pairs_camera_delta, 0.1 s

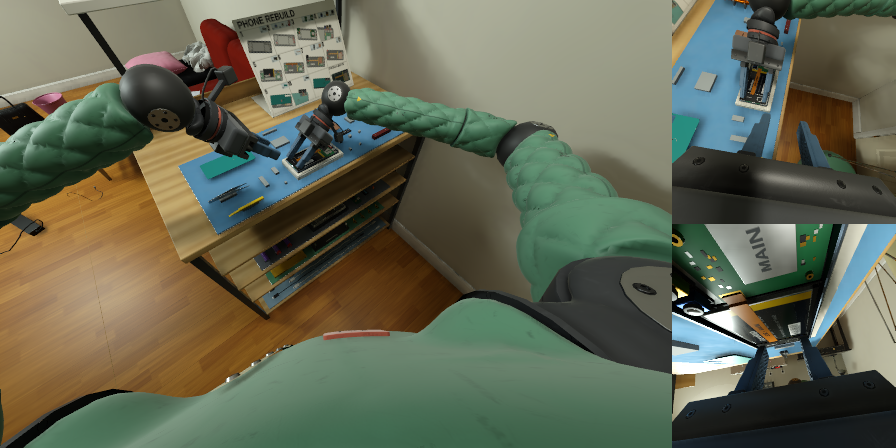R -124 -198 689, -61 75 26, 62 66 -43, 45. L -153 -172 512, 53 6 85, 62 65 -43, 38. Base. Camera 506, 0 -55 -83

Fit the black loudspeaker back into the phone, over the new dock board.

R: position x=+0 y=+4 z=+6 rotation rx=+0.3 ry=+0.4 rz=-0.2 grip=-3 | L: position x=+0 y=+0 z=+0 rotation rx=+0.0 ry=+0.0 rz=+0.0 | base forward=+0 left=+0 turn_left=+0.0
